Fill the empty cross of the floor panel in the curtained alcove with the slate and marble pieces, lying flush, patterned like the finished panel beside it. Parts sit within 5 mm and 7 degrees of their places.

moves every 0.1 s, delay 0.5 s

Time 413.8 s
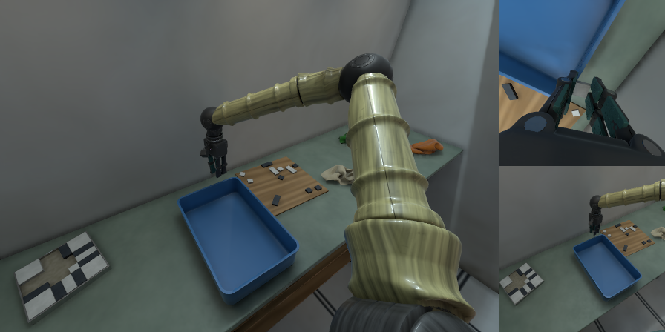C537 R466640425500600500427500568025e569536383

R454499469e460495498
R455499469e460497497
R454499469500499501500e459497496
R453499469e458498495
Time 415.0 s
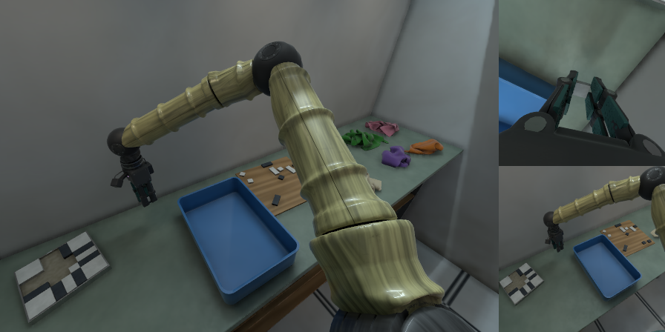C537 R406641384501600500425500567025e515531379

R455509469e457511482
R455510469e459514482
R456513470500499501500
R458519472
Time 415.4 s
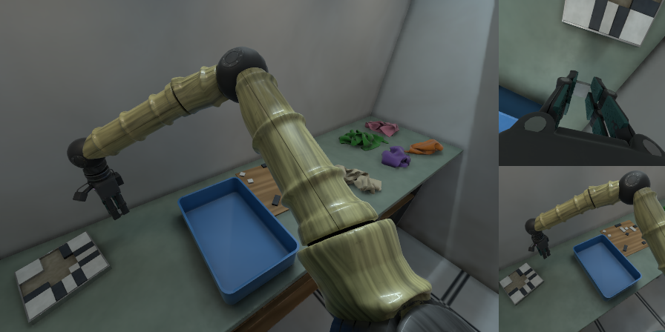C537 R386642371500600500425500566025e495533373

R462523475
R467527477e467526483
R477528484500499500500
R487528491
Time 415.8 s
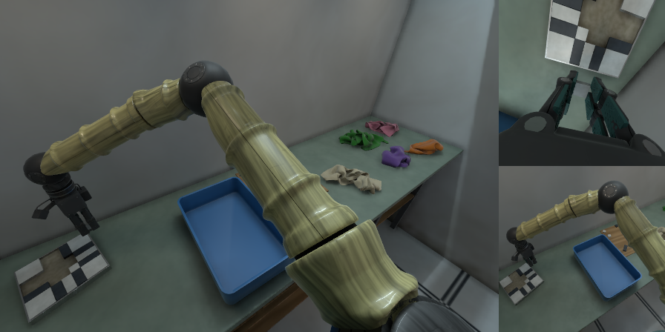C537 R369646359500600500425500566025e481537367

R494522496
R498515499501500501500
R500509500
R500504500
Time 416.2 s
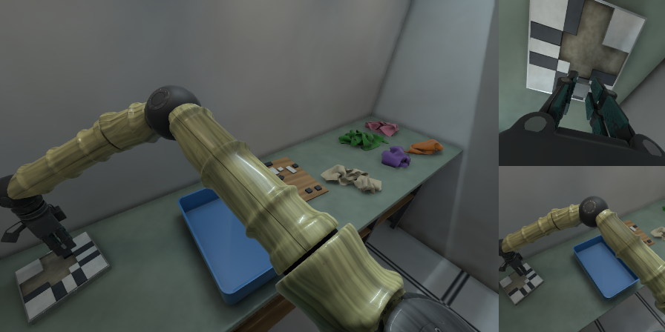C537 R353658348501600500424501565025e462550357

R500501500
hold
R500500500
hold
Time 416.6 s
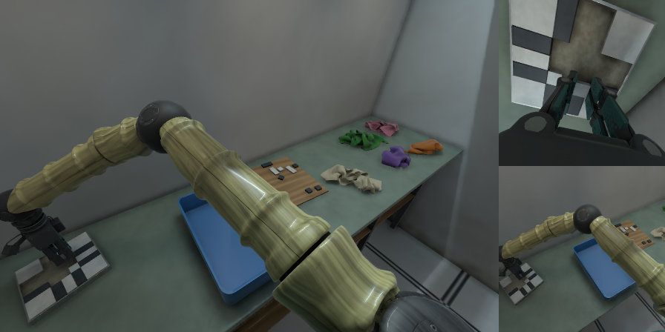C537 R351665347500600500424500564025e459554356

hold
hold
hold
R501500500
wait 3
R499501500
R499503499
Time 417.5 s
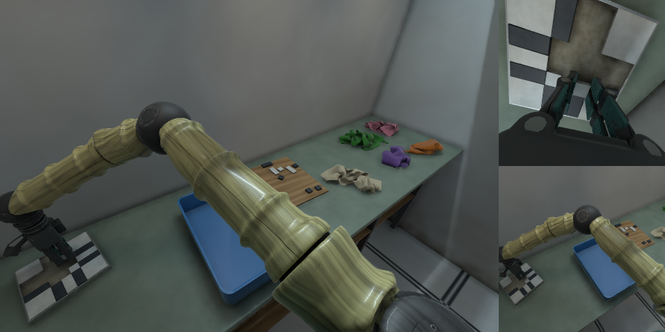C537 R351666347500600500424500564025e458555356

R500504499
R500504500
R500503501
R500502502
R500501502
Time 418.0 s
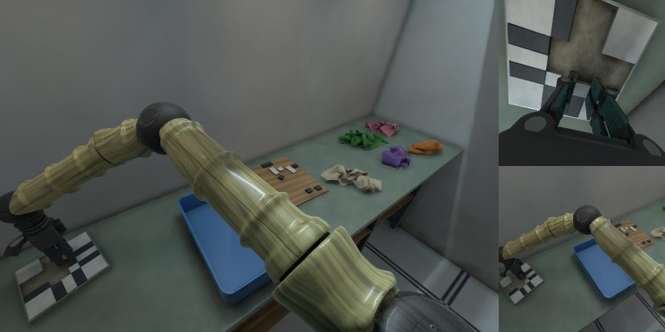C537 R351666347500600500424500564025e458555356

hold
hold
R500500500500500500510
hold
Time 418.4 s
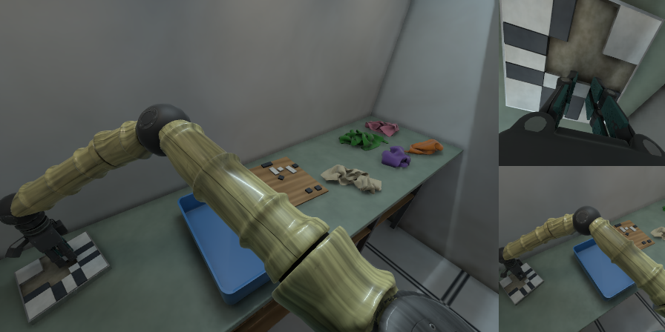C537 R351668347500600500424500564025e458556356

R500499500
R500498500
R500495500
R501491500e503496502
R502486501e507494504
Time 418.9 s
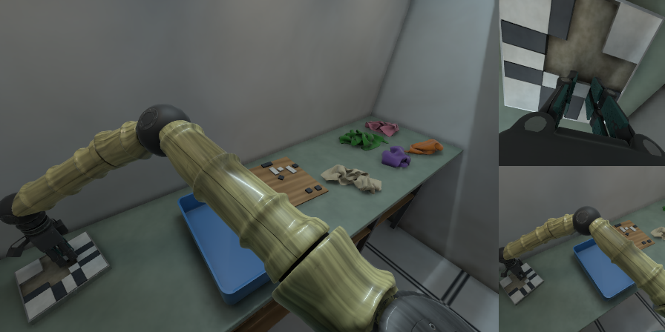C537 R351668347500600500424500564026e458556356

R506478504500501500500
R513471507
R524467514500502500500
R533468520e534473519
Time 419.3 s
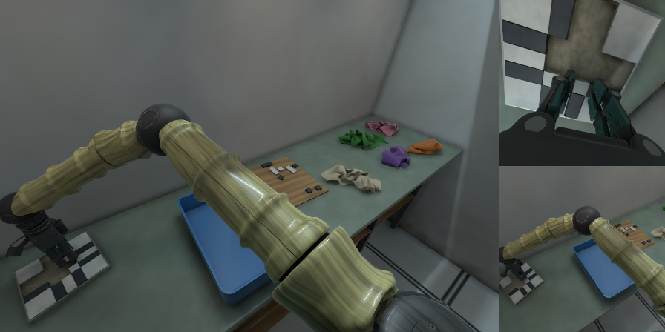C537 R351667347500600500424500564036e459555356

R540473525499502500500e540476522
R543480527499502499500e542479521
R545484528500502499500e543482520
R546487529500502499500e544484519
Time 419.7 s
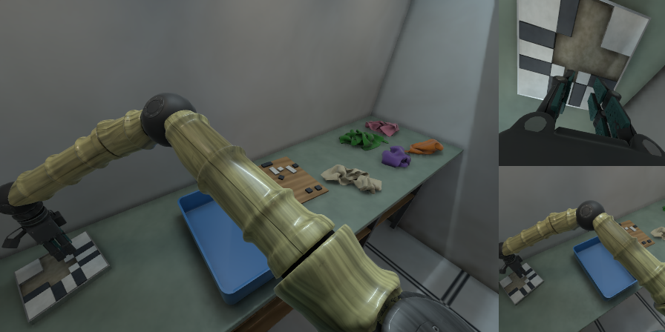C537 R355656350500600501424499565035e466546359

R547491529e544487518
R546493529500502500500e544489516
R546495529e544491515
R547495529499502499500e544494514
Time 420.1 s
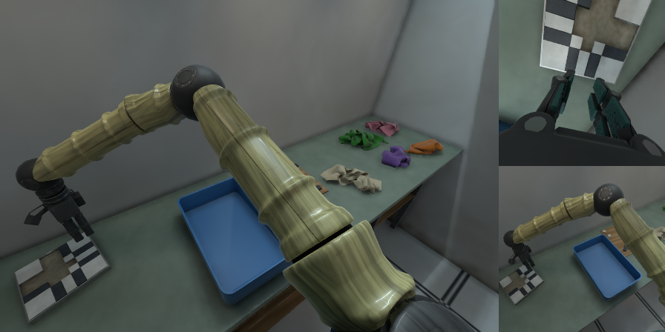C537 R370646359499600500426499567035e479538366

R547496529499502499500e544495512
R547498528500502499500e543496510
R546498529500502499500e544497509
R546499529500502499500e543499508
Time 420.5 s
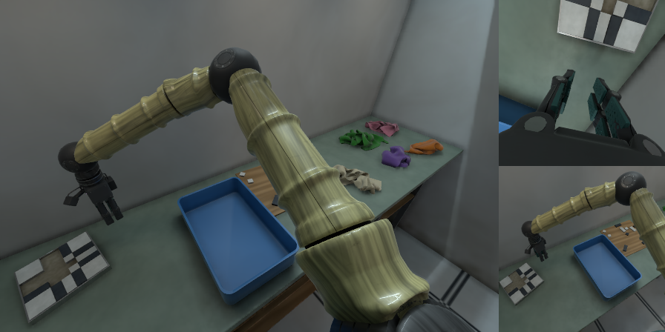C537 R392642373499600501428499570035e504531376

R547500529500502500500e544501507
R546499529500502500500e544500505
R547500529500502499500e543503504
R546500529500502499500e542503502
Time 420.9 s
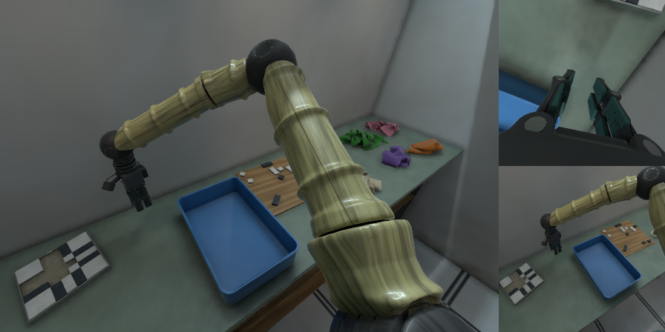C537 R413640386500600500430500572035e523529380

R547500529500502499500e542504501
R546499528e541505500
R546500528500502500500e540505498
R547500529500502500500e539505497
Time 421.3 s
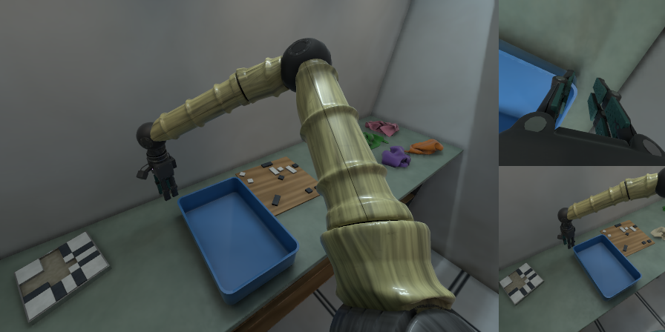C537 R433640399499600500432500574036e543530383

R547499529501502499500e538506496
R547500528501502499500e537508496
R546500528500502499500e536509495
R546499529500502500500e534508494
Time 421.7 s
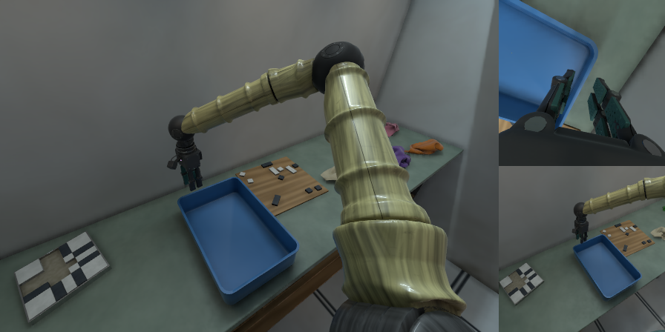C537 R451640410500600500434500575035e557531383

R546499529500502500500e533509493
R546499528500502499500e531510493
R547500528501502499500e528510493
R546500529501502500500e527510493
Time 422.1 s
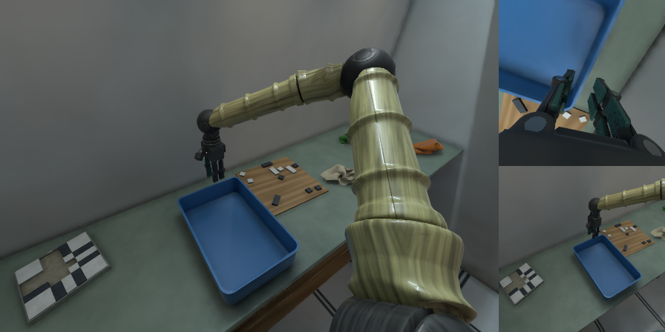C537 R474640424500600500437500577035e578535381

R546500529500502499500e525511493
R547502528500502499500
R546503528501502499500
R546503529501502500500
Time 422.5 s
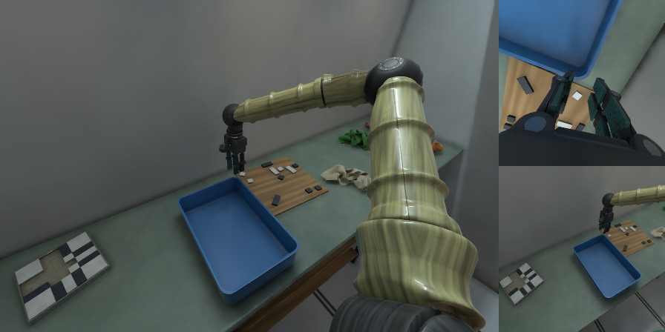C537 R494640437500600500439500579035e592540378

R546504528500502500500e516513496
R546506528500502499500e514513496
R546508528501502499500e511511497
R545510528501502499500e508513499
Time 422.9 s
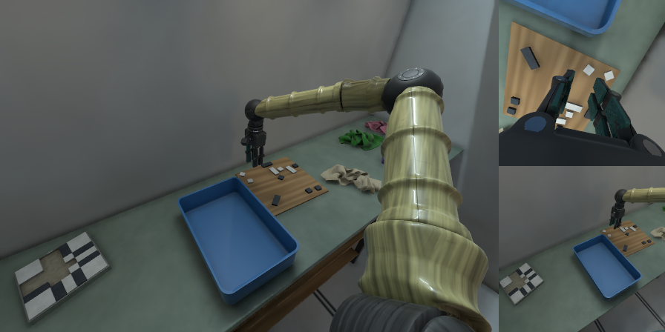C537 R515641450500600500441500581035e602544375

R544512527501502499500
R542516526500502500500
R538519524500502500500
R533521521
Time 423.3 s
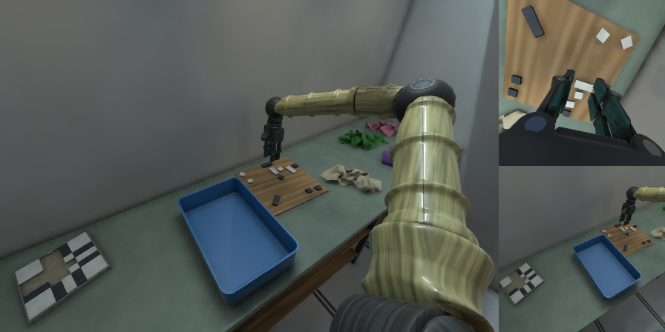C537 R532643461499600499443500582035e607548374

R525522516501501499500
R518523511
R510522507501501499500e496513504
R505519503
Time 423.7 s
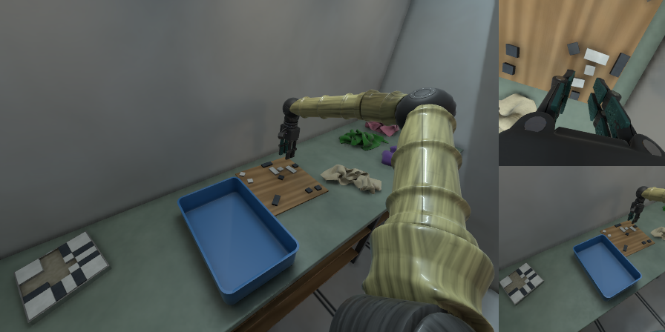C537 R554649474499600499446500584035e609555374

R502514500501501500500
R499509499
R497505497
R496502497
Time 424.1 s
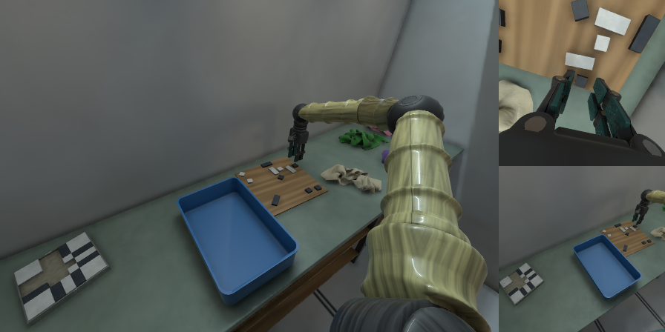C537 R563659480500600499447501585035e606559375

R497500497
hold
hold
hold
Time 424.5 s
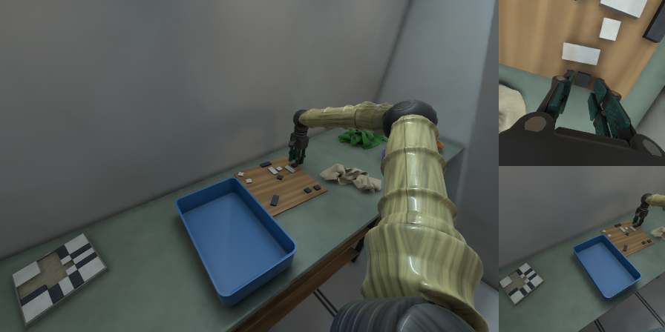C537 R563667480499600500448500586035e602562375

hold
hold
R499500498
R498500497
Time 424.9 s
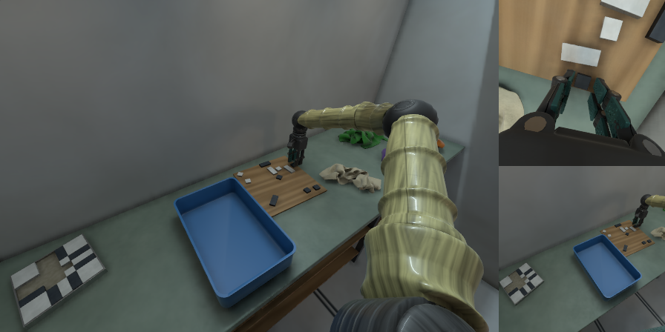C537 R562668479500600500448500586036e601561373

hold
R500501499
hold
hold
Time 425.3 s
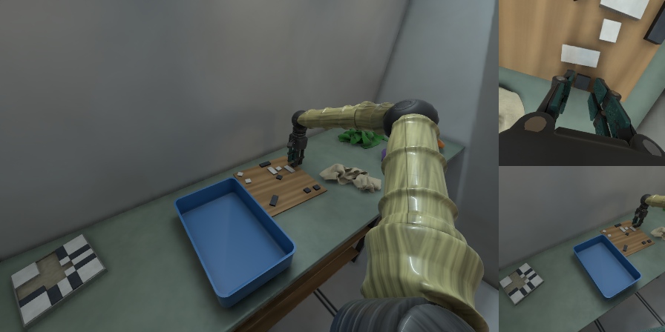C537 R562667479500600500448500586036e602561374

R501504499500501500500
R501507499
R500508499
R500507499
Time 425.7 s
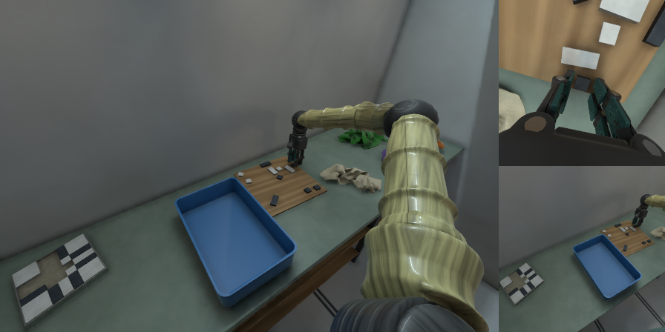C537 R562667479500600500448500586035e603561375

R500505499
R500503499
R500502500
hold
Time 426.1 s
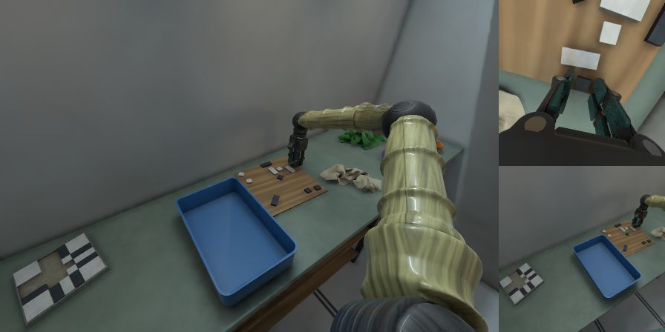C537 R564669480500600500449500586035e604563376

hold
R499499498500500500485
R499499498
hold
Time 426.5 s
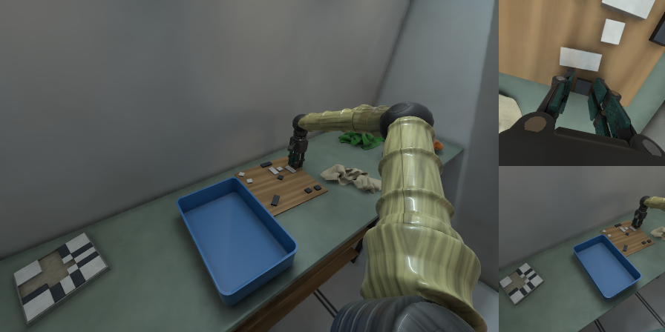C537 R564671480500600500449500586035e604563377

hold
hold
R499500499500500500494
hold
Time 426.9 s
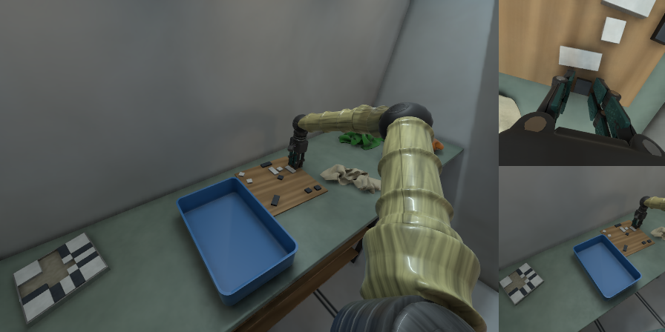C537 R564671480500600500449500586025e603563377

hold
R499495498
R499490498
R499484498
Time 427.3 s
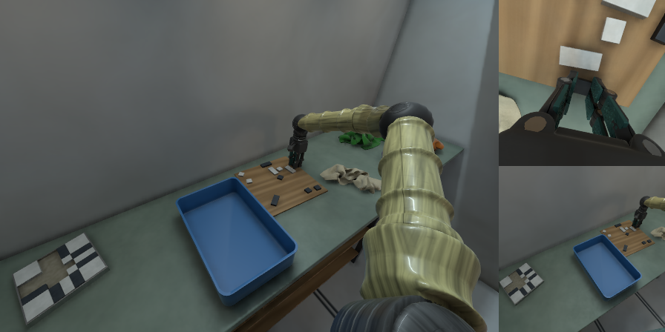C537 R564671480500600500449500586025e603563376

R497479497
R492475495500499499500
R487472491500498499500e505494496
R478471485e507493494
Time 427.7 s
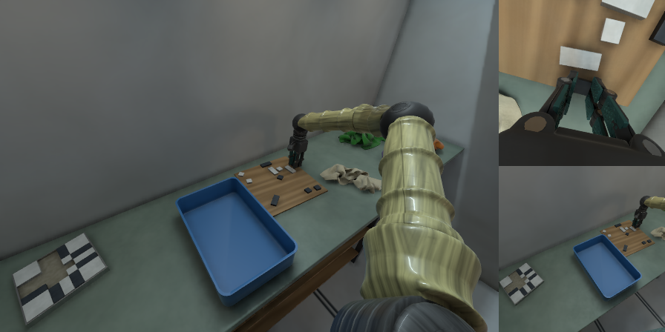C537 R563670480500600500449500586025e603563376

R471472480500499500500e506493495
R463474476500498500500
R458478472499498500500
R455482470499498500500
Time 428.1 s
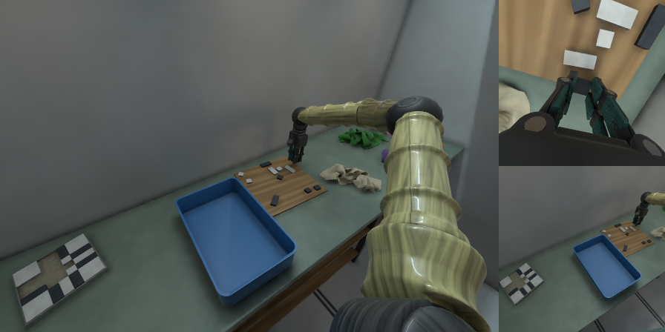C537 R561661478500600500448500585025e604559374

R453486469499498500500e495493501
R453489469499498500500e494496502
R453492469499498501500e492495503
R454494470500498501500e489493504
